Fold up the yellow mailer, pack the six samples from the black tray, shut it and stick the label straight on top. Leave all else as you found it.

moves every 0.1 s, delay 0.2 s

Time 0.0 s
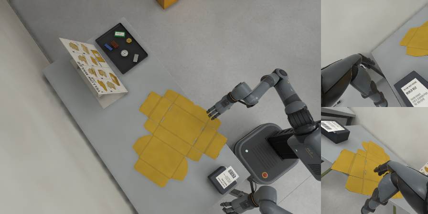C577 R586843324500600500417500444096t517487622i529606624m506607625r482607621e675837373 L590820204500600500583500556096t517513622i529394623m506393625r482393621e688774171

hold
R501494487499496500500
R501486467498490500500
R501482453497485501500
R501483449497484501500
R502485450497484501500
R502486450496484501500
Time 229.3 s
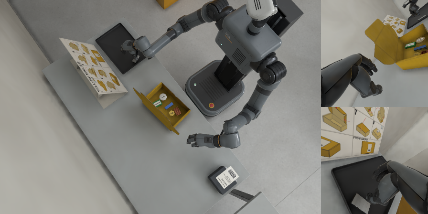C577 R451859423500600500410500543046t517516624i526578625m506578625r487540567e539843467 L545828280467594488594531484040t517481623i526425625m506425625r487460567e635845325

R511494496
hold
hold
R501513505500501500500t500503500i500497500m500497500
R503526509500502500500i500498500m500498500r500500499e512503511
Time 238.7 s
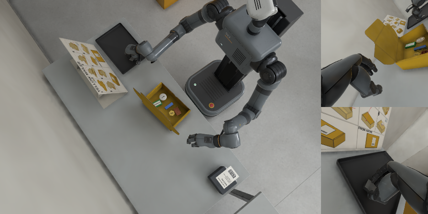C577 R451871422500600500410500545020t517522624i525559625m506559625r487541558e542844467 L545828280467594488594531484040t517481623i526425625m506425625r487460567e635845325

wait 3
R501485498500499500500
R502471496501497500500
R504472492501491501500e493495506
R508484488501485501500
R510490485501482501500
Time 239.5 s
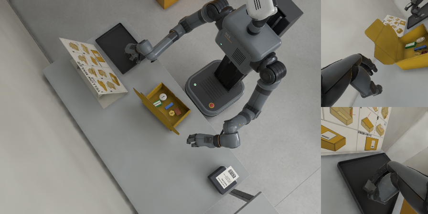C577 R452863421500600500409500541020t516522624i525559625m506559625r487542557e540843468 L545828280467594488594531484040t517481623i526425625m506425625r487460567e635845325

R510492483501481501500
R511492481501481502500
R511491480501481502500
R512491480501482501500
R513492480501482501500
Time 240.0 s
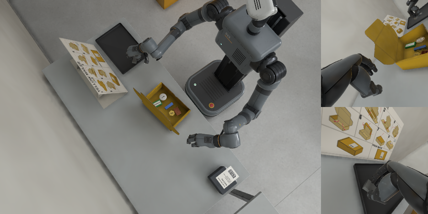C577 R457858412496600502400496508020t516522624i525559625m506559625r487542557e541842472 L545828280467594488594531484040t517481623i526425625m506425625r487460567e635845325

R513492479500481501500
R513493478500481501500
R514493477501482501500
R514492476501482501500
R514492476501482501500e493495502
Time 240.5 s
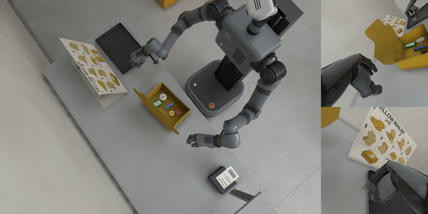C577 R463854401493600502404494473020t516522624i525559625m506559625r487542557e540841474 L545828280467594488594531484040t517481623i526425625m506425625r487460567e635845325

R515493476501482501500e492494502
R515493475500481501500
R515494475500481501500
R515494475501482501500
R515494474501482501500
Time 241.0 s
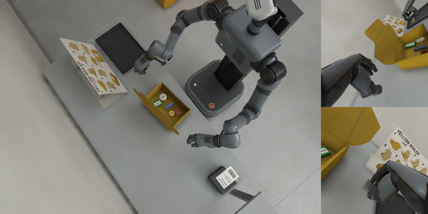C577 R471850387490599501419492442020t516522624i525559625m506559625r487542557e536838474 L545828280467594488594531484040t517481623i526425625m506425625r487460567e635845325

R515494475501482501500
R515494475501481502500
R515495474500481502500
R515495474500482501500
R515495475501482501500
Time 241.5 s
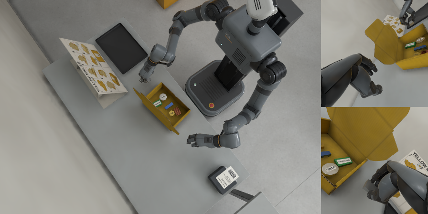C577 R479847373487599499444492417020t516522624i525559625m506559625r487542557e531836470 L545828280467594488594531484040t517481623i526425625m506425625r487460567e635845325

R515496475501482501500
R514497476501482501500
R514497476501482501500
R515496475500481501500
R514497476500482501500
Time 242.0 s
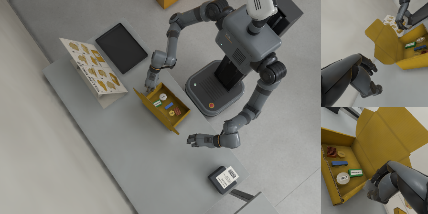C577 R487845359485599497476493403020t516522624i525559625m506559625r487542557e524832462 L545828280467594488594531484040t517481623i526425625m506425625r487460567e635845325

R514497477501482501500
R513498478501482501500
R512499478501481501500
R512499479501482501500
R512499480500482501500
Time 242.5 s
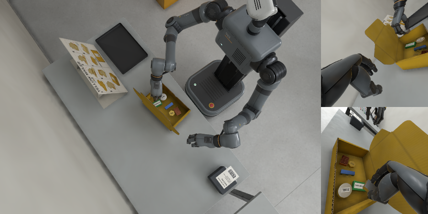C577 R494844346485599493511495401020t516522624i525559625m506559625r487542557e519828453 L545828280467594488594531484040t517481623i526425625m506425625r487460567e635845325

R511499481500482501500
R510500481501481502500
R510501482501482502500
R509501484501482501500
R509503485501482501500
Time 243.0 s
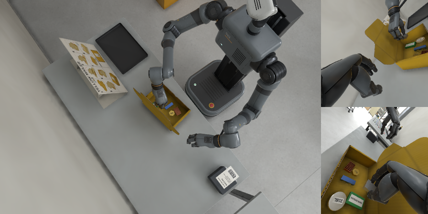C577 R500845335485598489545497411020t516522624i525559625m506559625r487542557e515823442 L545828280467594488594531484040t517481623i526425625m506425625r487460567e635845325

R505509488500486501500
R503519490500490501500
R499530493500494500500
R497536496500498500500
R497537498
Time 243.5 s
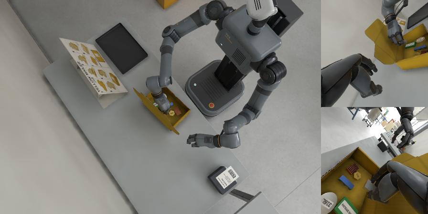C577 R504851328486598487567499426020t516522624i525559625m506559625r487542557e516821434 L545828280467594488594531484040t517481623i526425625m506425625r487460567e635845325

R498532499
R499526500
R500520500
R500511500
Rt503523494m500492496r500501500
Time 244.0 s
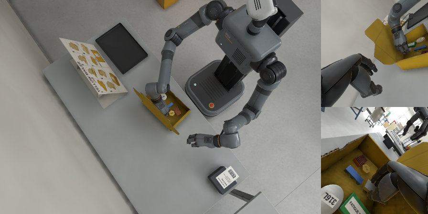C577 R503869327487598487567499426020t516522624i525559625m506559625r487542557e519825433 L545828280467594488594531484040t517481623i526425625m506425625r487460567e635845325

hold
hold
hold
Le515495490
Ri499487495m500494498 L499499500e529488479
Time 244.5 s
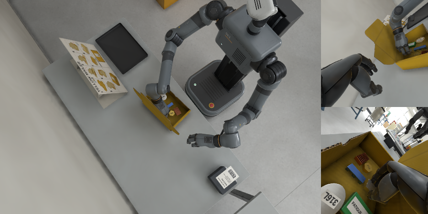C577 R503870326486598486567499426019t516522624i525559625m506557623r486543557e519826433 L545828280467594488594531484040t517481623i526425625m506425625r487460567e635845325

L499499500e534484476
L499499500500501501500e533480477
L499499501e532477478
L499499501e530475479
Le528472479
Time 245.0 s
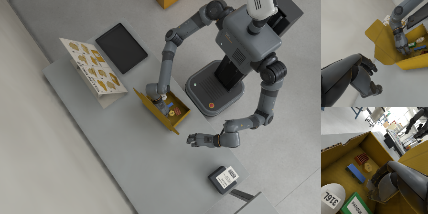C577 R503870326486598486567499426019t516522624i525559625m506557623r486543557e519826433 L545828280467594488594531484040t517481623i526425625m506425625r487460567e651836313

L499499500e526469480
L499500501500501500500e523466482
L498499501e521464483
Le517462484
L499500501e517462487
